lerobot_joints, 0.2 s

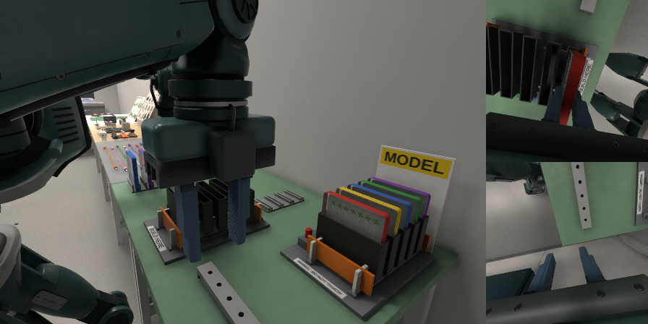R joints 93 105 -71 129 -77 107 -65, 251 -427 213, 0 0 -100, 100 1 0, 40. L joints 111 0 -100 100 -70 77 7, 328 -87 164, 0 0 -100, -100 -1 0, 16. Torso joints 348. Base. Camera 154 -623 358, 53 80 -28, 84 -55 1
{"right_j1.pos": 93.2, "right_j2.pos": 105.4, "right_j3.pos": -70.9, "right_j4.pos": 129.2, "right_j5.pos": -76.5, "right_j6.pos": 107.5, "right_j7.pos": -64.7, "right_grip.pos": 37, "left_j1.pos": 111.2, "left_j2.pos": -0.5, "left_j3.pos": -99.9, "left_j4.pos": 99.7, "left_j5.pos": -70.3, "left_j6.pos": 77.2, "left_j7.pos": 6.7, "left_grip.pos": 15, "t1.pos": 348.2, "forward.pos": 0.0, "left.pos": 0.0, "turn_left.pos": 0.0}

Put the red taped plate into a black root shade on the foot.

{"right_j1.pos": 93.2, "right_j2.pos": 105.4, "right_j3.pos": -70.9, "right_j4.pos": 129.2, "right_j5.pos": -76.5, "right_j6.pos": 107.5, "right_j7.pos": -64.7, "right_grip.pos": 37, "left_j1.pos": 109.5, "left_j2.pos": -0.9, "left_j3.pos": -101.8, "left_j4.pos": 100.2, "left_j5.pos": -72.4, "left_j6.pos": 75.3, "left_j7.pos": 7.4, "left_grip.pos": 0, "t1.pos": 348.3, "forward.pos": 0.1, "left.pos": 0.0, "turn_left.pos": 0.0}
